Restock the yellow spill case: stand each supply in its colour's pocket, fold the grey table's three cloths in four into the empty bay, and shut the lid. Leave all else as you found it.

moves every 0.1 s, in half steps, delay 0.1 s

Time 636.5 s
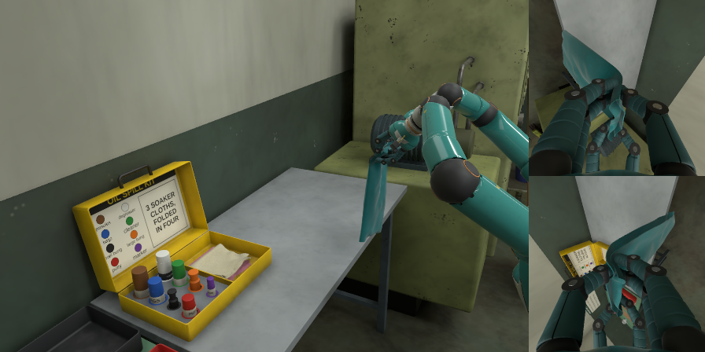C522 R597602573432572512564566460000t500492646i512504647m488502646e687592613 L583603552457573554436434540000t500506646i512494647m488495647e593584451

R535474480498500494500 L535474477496500495500e504496502
R537478479498500497500 L538478477498500497500e503496500
R538482477498500497500 L538480477498500497500e501498502
R538482477499500496500 L537484476496500495500e503496500
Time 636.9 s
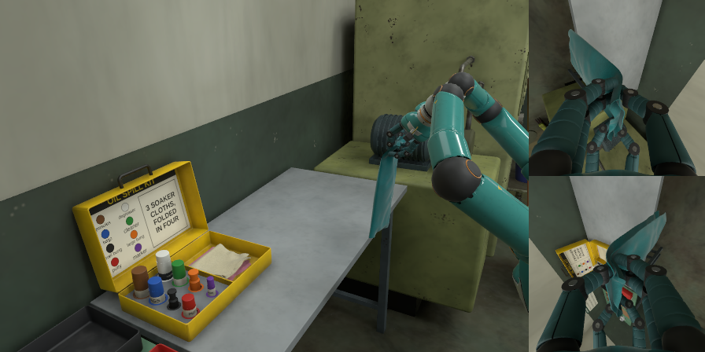C522 R604598569434574511565564459000t500492646i512504647m488502646e689588611 L591598547459575552435436541000t500506646i512494647m488495647e593584452

R534484481498500494500 L534486478496500495500
R524488486 L525486483
R515492490 L515492490499500498500
R506496495
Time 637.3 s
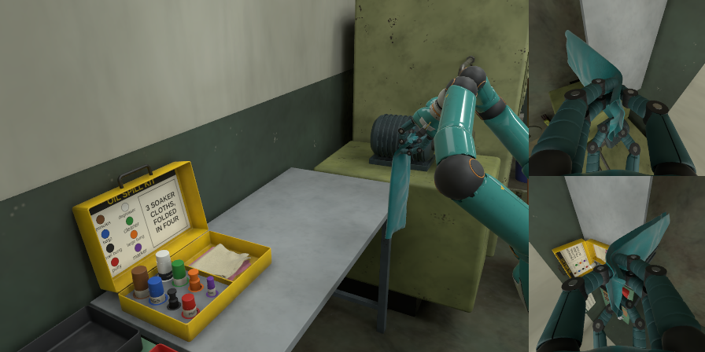C522 R610595565436576510567562459000t500492646i512504647m488502646e690586610 L596596544461577551434438542000t500506646i512494647m488495647e594582451

R502500499
L500500500
hold
hold
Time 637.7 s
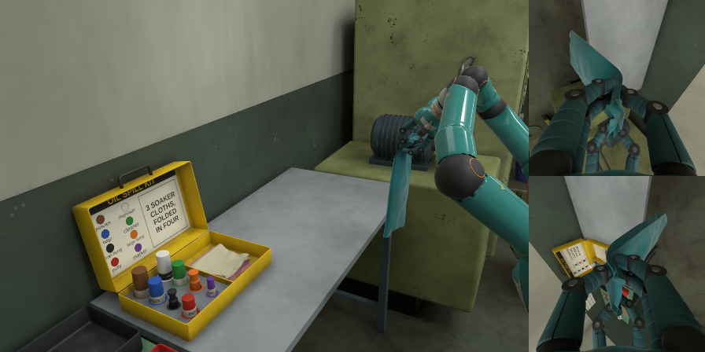C522 R610595565436576510567562459000t500492646i512504647m488502646e690586610 L596596544461577551433438542000t500506646i512494647m488495647e594582451

hold
hold
hold
hold
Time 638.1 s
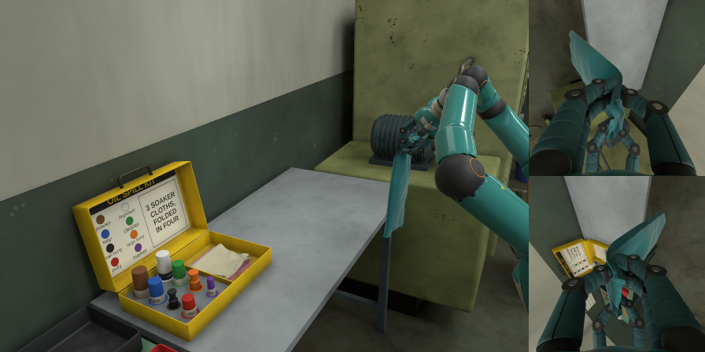C522 R610595565436576510567562459000t500492646i512504647m488502646e690586610 L596596544461577551433438542000t500506646i512494647m488495647e594582451

hold
hold
hold
hold
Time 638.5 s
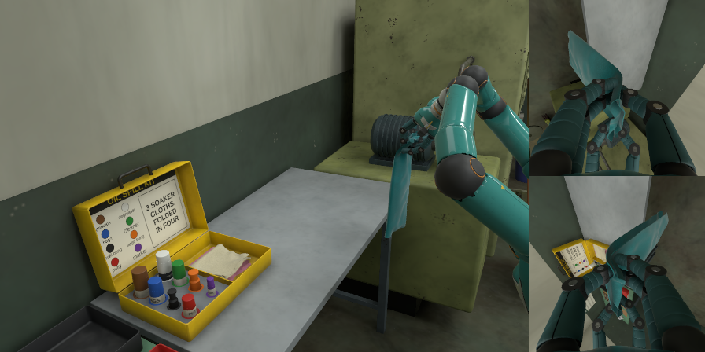C522 R610595565436576510567562459000t500492646i512504647m488502646e690586610 L596596544461577551434438542000t500506646i512494647m488495647e594582451

hold
hold
hold
hold
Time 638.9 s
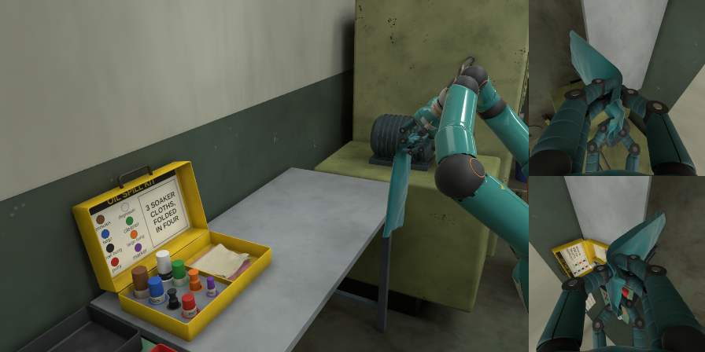C522 R610595565436576510567562459000t500492646i512504647m488502646e690586610 L596596544461577551433438542000t500506646i512494647m488495647e594582451

hold
hold
hold
hold
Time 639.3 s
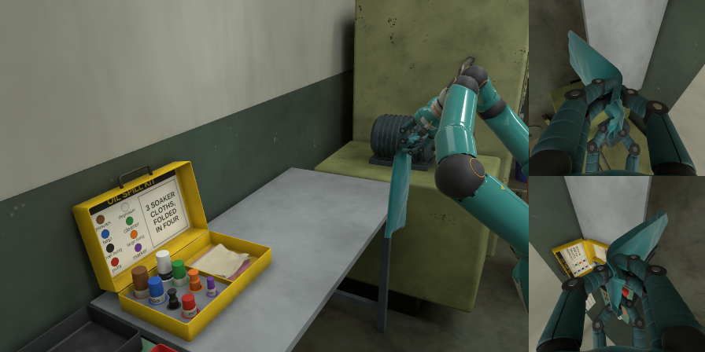C522 R610595565436576510567562459000t500492646i512504647m488502646e690586610 L596596544461577551433438542000t500506646i512494647m488495647e594582451

hold
hold
hold
B501500500
B503502500
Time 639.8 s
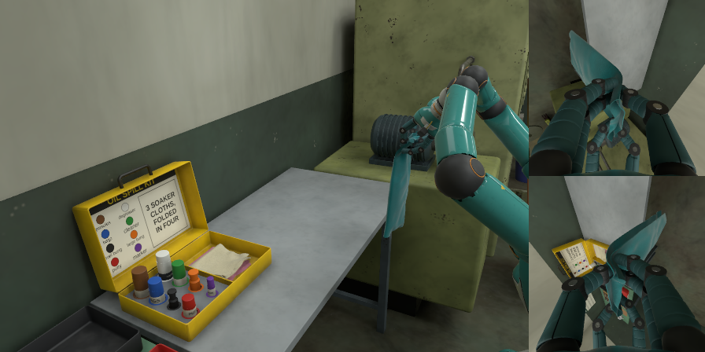C522 R610595565436576510567562459000t500492645i512504647m488502646e690586610 L596595544461577551434438542000t500506646i512494647m488495647e594582451

B506506500
B511510500
B515513500
B519517500
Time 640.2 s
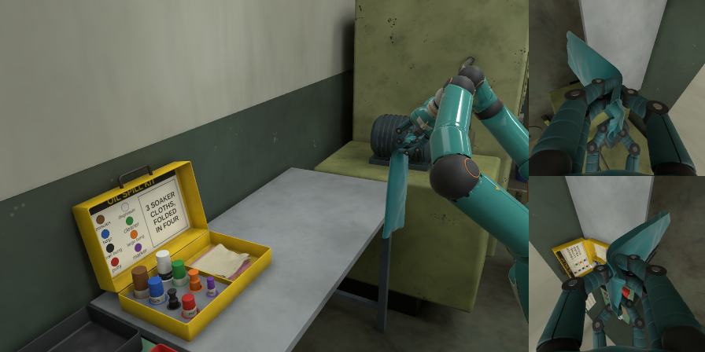C522 R603595564436576510567562459000t500492645i512504647m488502646e684586609 L589595543461577551434438542000t500506646i512494647m488495647e589582450

B522520500
B525523500
B529526499
B532529499
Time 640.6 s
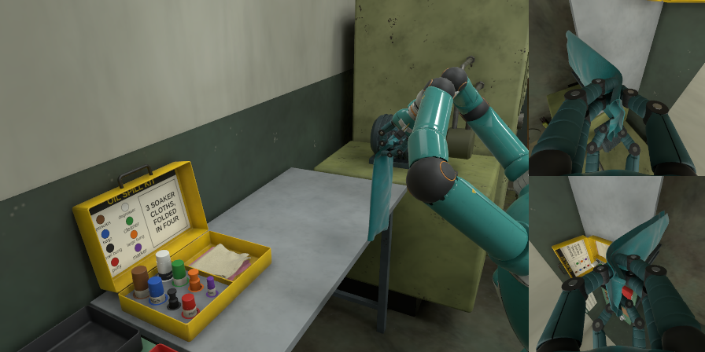C522 R590595561436576510567562459000t500492645i512504647m488502646e670586606 L577595540461577551434438542000t500506646i512494647m488495647e574582448

B534531500
B536532500
B538534500
B540536499
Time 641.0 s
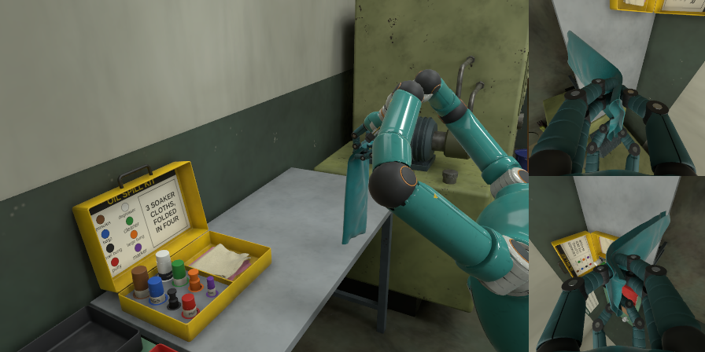C522 R569595558436576510567562458000t500492645i512504647m488502646e649586603 L555595537461577551434438542000t500506646i512494647m488495647e553582444

B541537499
R497500500 B542538500
B542538500
B542538500
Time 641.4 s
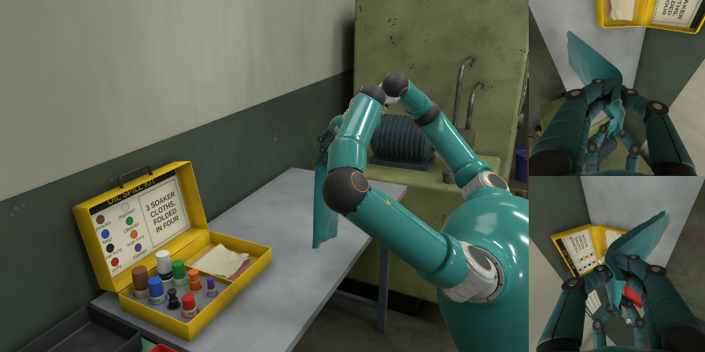C522 R544595554436576510567562458000t500492645i512504647m488502646e624586598 L530596532461577551434438542000t500506646i512494647m488495647e528582440

B542538500
L499500498 B541537499
B540536499
B539535500
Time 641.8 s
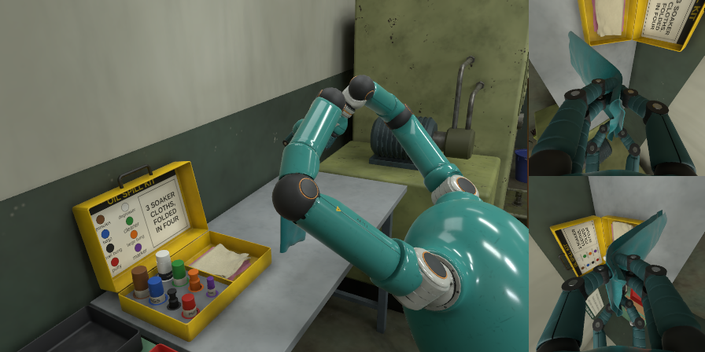C522 R520595549436576510567562458000t500492645i512504647m488502646e600586594 L506595528461577551434438542000t500506646i512494647m488495647e504582435

B536532500
B534531500
B531528499
B529526499
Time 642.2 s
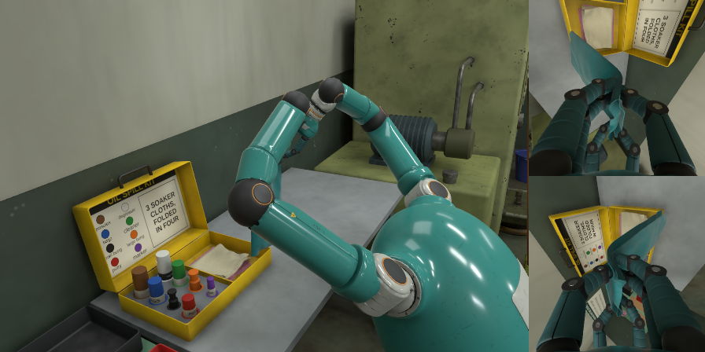C522 R497595546436576510567562458000t500492645i512504647m488502646e580586590 L484596524461577551434438542000t500506646i512494647m488495647e483582432

B526523500
B523520500
B519517500
B515514500
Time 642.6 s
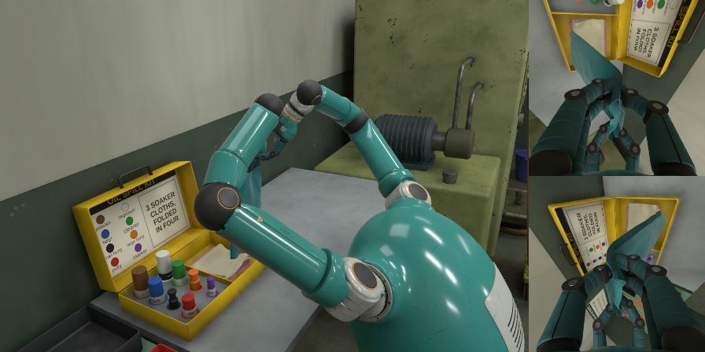C522 R485595544436576510567562458000t500492645i512504647m488502646e567586588 L471596522461577551434438542000t500506646i512494647m488495647e470582430

B511510500
B506506500
B503502500
hold
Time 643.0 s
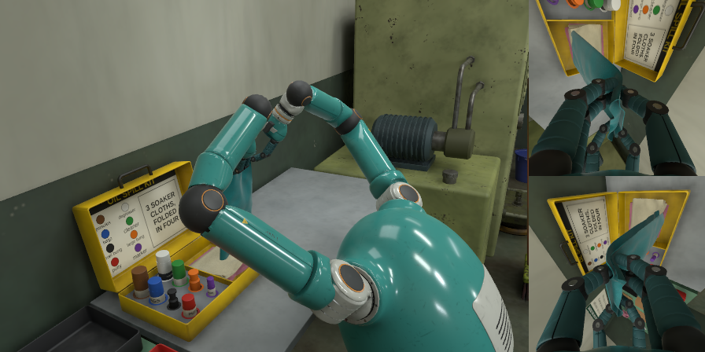C522 R481595543436576510567562458000t500492645i512504647m488502646e562586587 L468596521461577551434438542000t500506646i512494647m488495647e465582429

hold
hold
hold
hold
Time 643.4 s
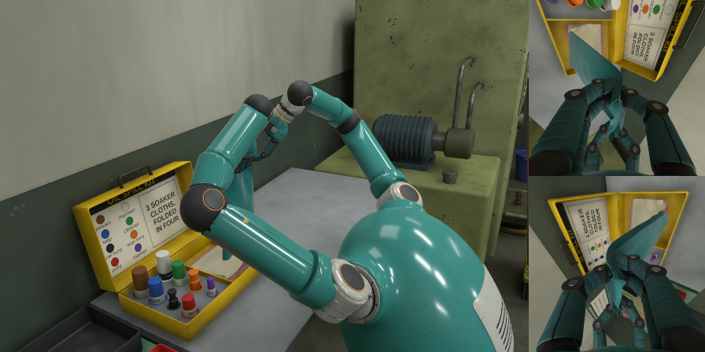C522 R482595543436576510567562458000t500492645i512504647m488502646e562586587 L468596522461577551434438542000t500506646i512494647m488495647e466582429

hold
hold
L500500500
hold
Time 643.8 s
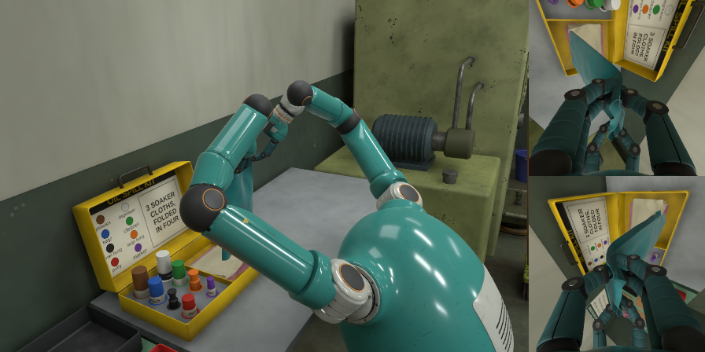C522 R482595543436576510567562458000t500492645i512504647m488502646e562586587 L468596522461577551434438542000t500506646i512494647m488495647e466582429

hold
hold
hold
hold
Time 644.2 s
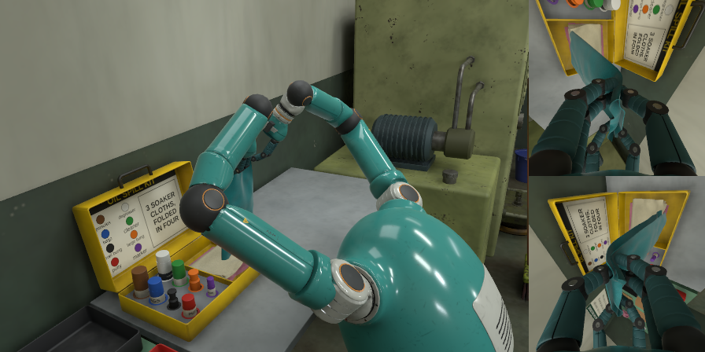C522 R482595543436576510567562458000t500492645i512504647m488502646e562586587 L468596522461577551434438542000t500506646i512494647m488495647e466582429

hold
hold
R500508503499500498500 L498508501499500498500
R498518504498500497500 L498518504498500497500
R496532508496500495500 L497532510496498495500
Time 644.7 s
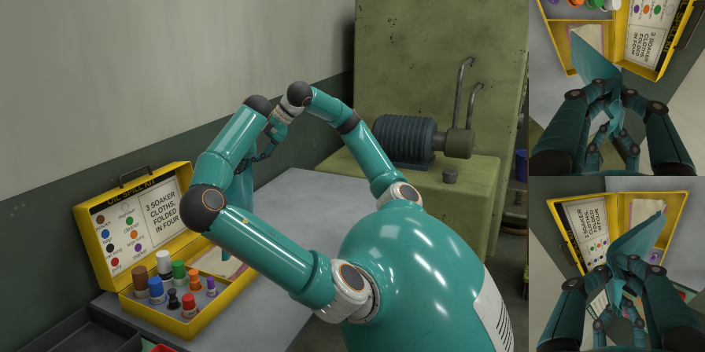C522 R482597543437577509567561458000t500492645i512504647m488502646e562587588 L468597522462578550433439543000t500506646i512494647m488495647e465583430

R494544512495500494500 L494544512495498494500
R491548515494498492500 L491548515494498492500
R487546516494498492500 L486544514494498492500
R480540516495498494500 L480540516493498495500
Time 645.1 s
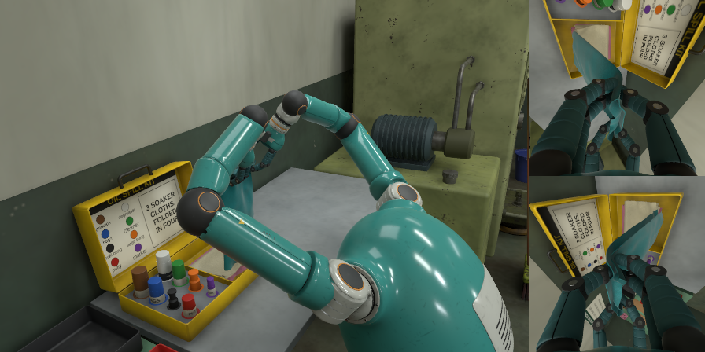C522 R480607546441580506571555456000t500492645i512504647m488502646e562592592 L466607525465582546429445544000t500506646i512494647m488495647e462586432

R474536518495500494500 L474536518493498495500
R465530523496500495500e488516504 L465530523496498495500e492512516
R455526528496498498500e486514501 L455526528496498495500e494512518
R448524531496498498500 L448524531496500498500e493514526
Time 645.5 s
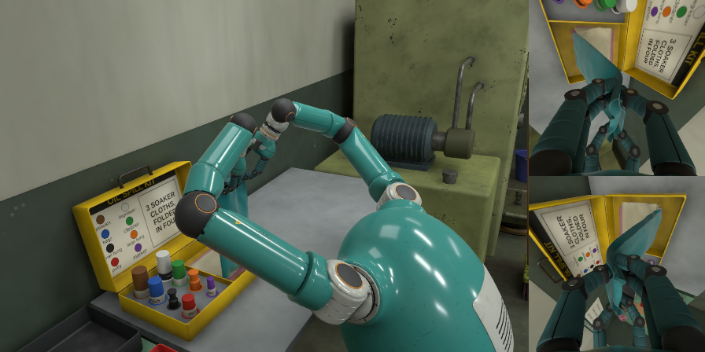C522 R472614551444583503573551455000t500492645i512504647m488502646e559596593 L459614530468585542427449545000t500506646i512494647m488495647e461589437

R442522536496500498500 L442524536496500498500e492518529
R440524537496500498500 L440524537e494518531
R443528535 L442526536499498498500e493520533
R452530530497498500500 L452530530e494518528
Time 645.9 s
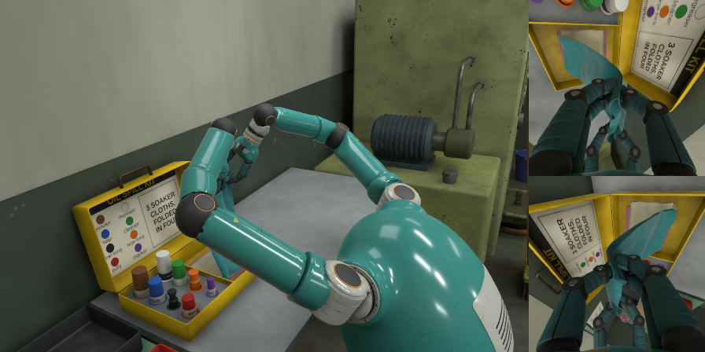C522 R459620559445584500574548454000t500492645i512504647m488502646e552600592 L446620538469586540426452546000t500506646i512494647m488495647e459593444

R463534524 L463536524498500501500
R468542520 L468542520498500501500
R469544519 L469544519
R469546519498500501500 L471546518499500498500
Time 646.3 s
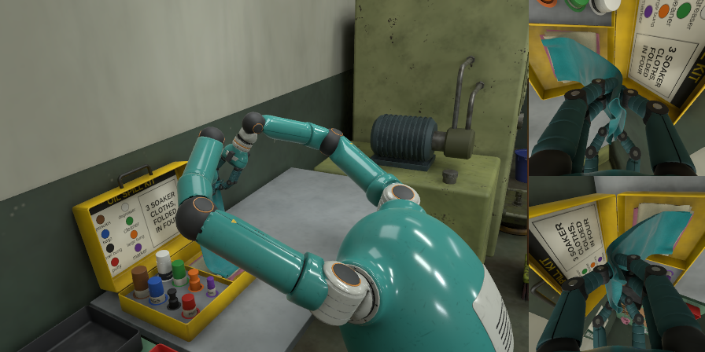C522 R451629564446584499575548454000t500492645i512504647m488502646e548605592 L438629543469587539425452547000t500506646i512494647m488495647e457598448

R471546518497500500500 L471546518
R474544518 L471544518498498501500
R472544517 L472546517
R472544517 L475544517500500500500
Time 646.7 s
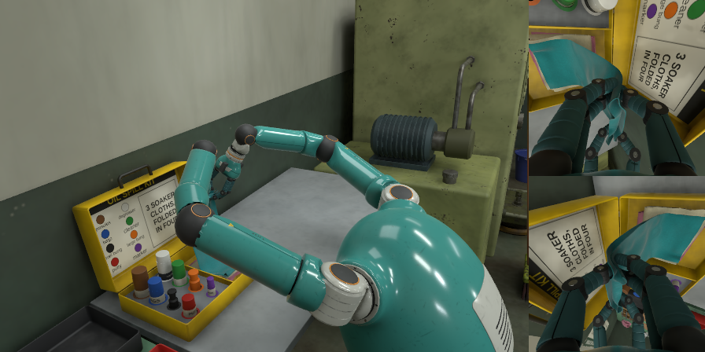C522 R445639568446584498575547453000t500492645i512504647m488502646e545611592 L432639547469587538425453547000t500506646i512494647m488495647e456604452

R474544515499500498500e489518499 L474544515499500498500e497520515
R477544516e488516497 L475544517e499514518
R477542516e488520497 L477542516e498516517
R477542513e486522496 L477542513497498500500e498524517
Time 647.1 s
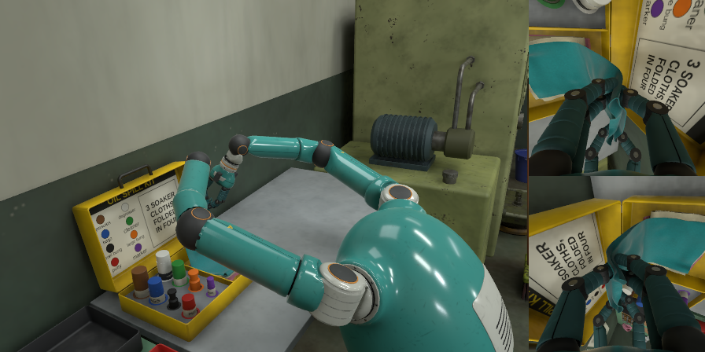C522 R440649571447585497575546453000t500492645i512504647m488502646e542616591 L427649550469588537425454547000t500505646i512494647m488495647e455608455

R479540512499500498500 L479540512
R485530510 L483528511
R491518507 L491516507
R495506504 L497506502
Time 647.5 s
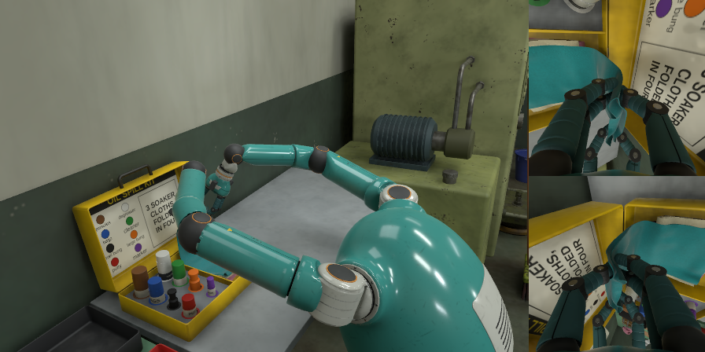C522 R436655574447585497576545453000t500492645i512504648m488502646e539619591 L423656552469588536424455547000t500505646i512494647m488495647e455612459

hold
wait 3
L500500500
hold
hold
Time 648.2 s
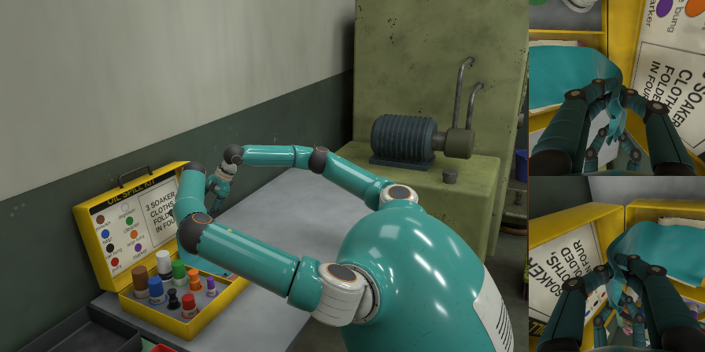C522 R436656574447585497576545453000t500492645i512505648m488502646e539619591 L423656552469588536424455547000t500505646i512494647m488495647e455612459

hold
hold
hold
hold
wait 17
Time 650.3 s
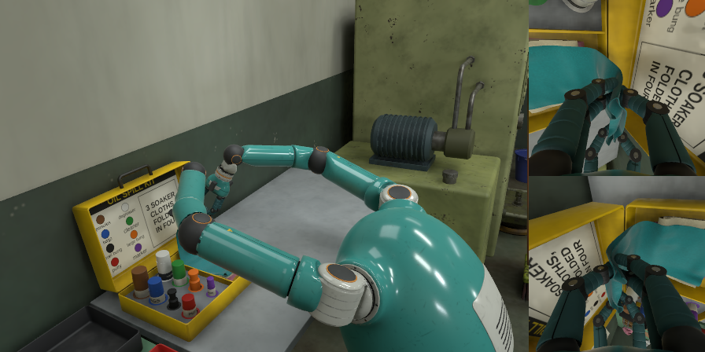C522 R436656574447585497576545453000t500492645i512505648m488502646e539619591 L423656552469588536424455547000t500505646i512494647m488495647e455612459

hold
hold
hold
hold
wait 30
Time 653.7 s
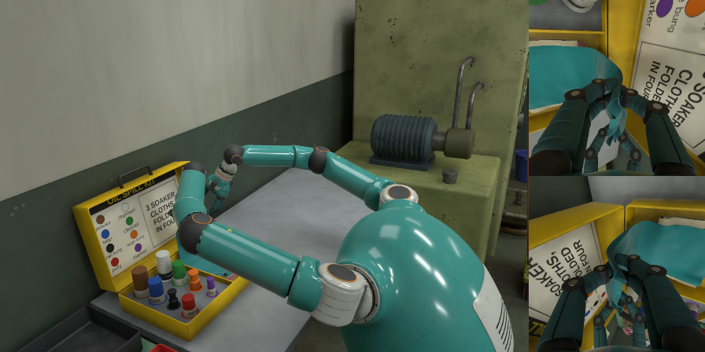C522 R436656574447585497576545453000t500492645i512505648m488502646e539619591 L423656552469588536424455547000t500505646i512494647m488495647e455612459

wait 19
R503502498 L503500498
R508502494 L508502494
R515502490499500498500 L513502487499500498500
R522504485498500497500 L519504482498500497500
R526506482498500497500 L525506480498500497500
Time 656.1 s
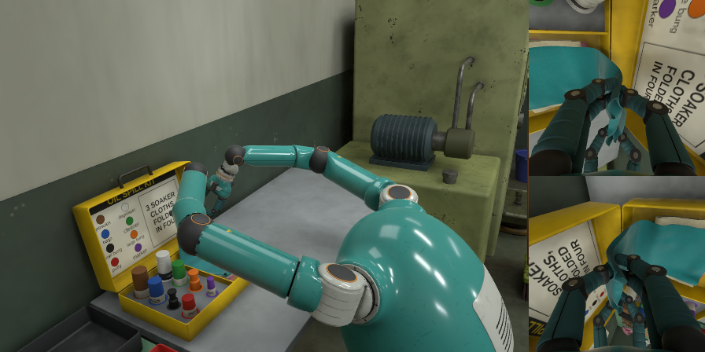C522 R439656571448585496576544452000t500492645i512505648m488502646e541619592 L426656550470589535424456547000t500505646i512494647m488495647e454612456

R528508480498500497500 L527508479498500497500
R528512480498500497500 L528512478496500495500
R529518479496500495500 L528518478496500495500
R531524478495498494500e516500510 L530526476495500494500e495500481
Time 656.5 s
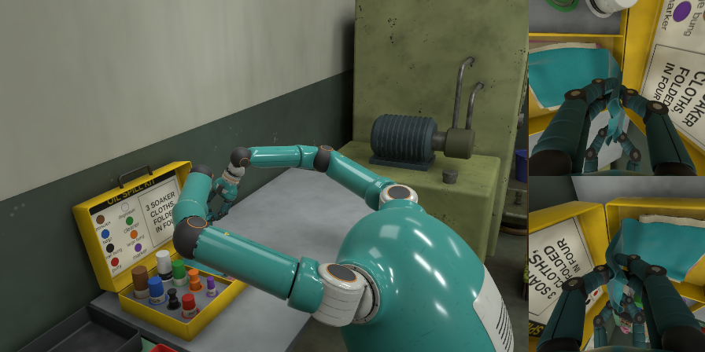C522 R444658567450586495577542452000t500492645i512505648m488502646e544620595 L431658546472590533423458548000t500505646i512494647m488495647e453612451

R533528477495498494500 L531530475495500494500e496496482
R533530477495500494500 L531530475495500494500e495502484
R531530478495500494500 L530530476495500494500
R526532482493498495500 L525532480493498495500
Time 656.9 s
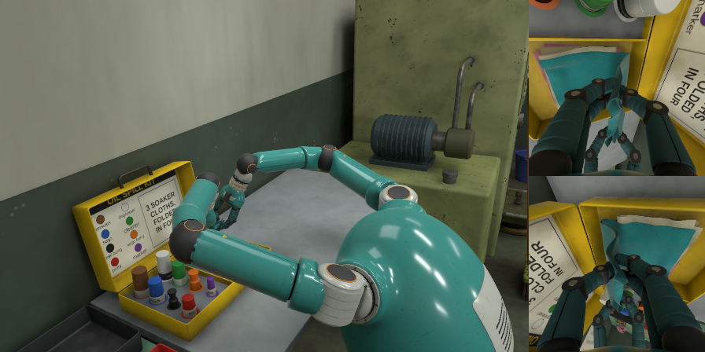C522 R452664562453588491579537451000t500492645i512505648m488502646e548621597 L438665540476592530421463549000t500505646i512494647m488495647e451612448

R523532484493498495500 L522532483493498495500
R520528487495500494500 L519530485495500494500
R517528486496500495500 L516528485495500494500
R516528488496500495500 L516526488495500494500
